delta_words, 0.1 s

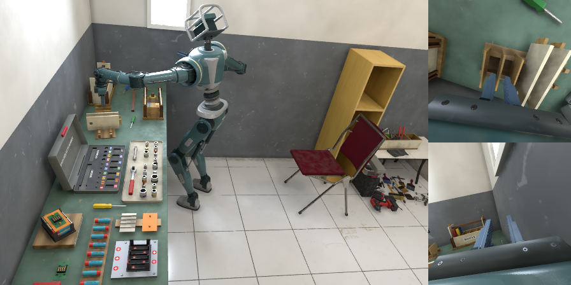R -185 855 2493, -97 -20 10, 10 0 99, 31. L -608 1016 1852, 0 100 0, 31 0 -95, 18. Base. Camera 1143, 6 56 83, 99 -11 0

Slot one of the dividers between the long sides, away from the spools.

L down 10 near 1 tipaway 0 B500500500
